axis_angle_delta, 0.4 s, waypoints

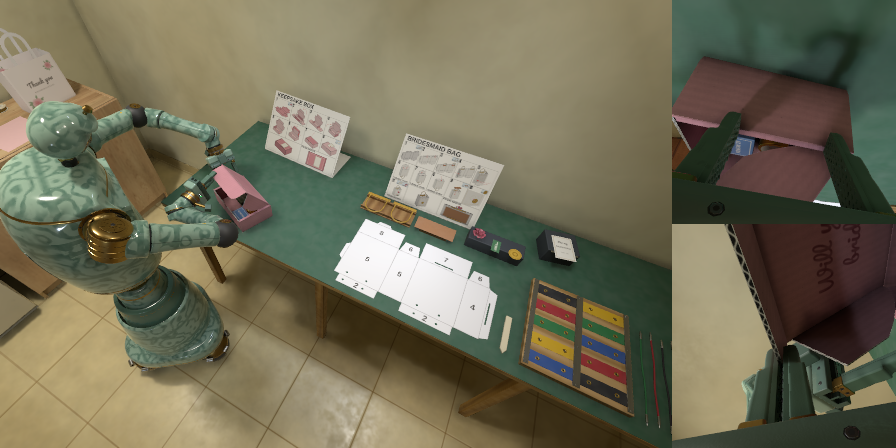R 454 64 182, 92 36 14, 14 1 -99, 2. L 530 117 78, 1 -55 -84, 100 2 0, 70. Base. Camera 206 -1000 1109, 41 47 -78, 78 -63 3

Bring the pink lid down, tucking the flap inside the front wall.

right position: 0.2 0.0 -1.8; rotation: 0.04 -1.00 0.01 3.4; gripper: 1.7
left position: -0.1 0.0 -0.8; rotation: 0.98 0.19 -0.06 0.9; gripper: 7.0
base: 0.0 0.0 0.0
